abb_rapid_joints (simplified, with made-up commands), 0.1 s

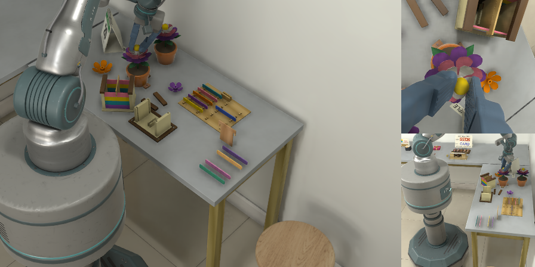R joints -34 48 97 25 42 -35, 455 372 797, -21 19 -96, -73 62 29, 16. Torso joints 151. Camera -303 -1030 2058, 41 56 -72, 82 -57 3
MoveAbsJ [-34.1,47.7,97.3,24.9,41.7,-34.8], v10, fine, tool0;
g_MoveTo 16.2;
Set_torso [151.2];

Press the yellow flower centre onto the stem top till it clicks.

MoveAbsJ [-34.1,48.3,97.4,25.3,41.1,-35.2], v40, fine, tool0;
g_MoveTo 8.6;
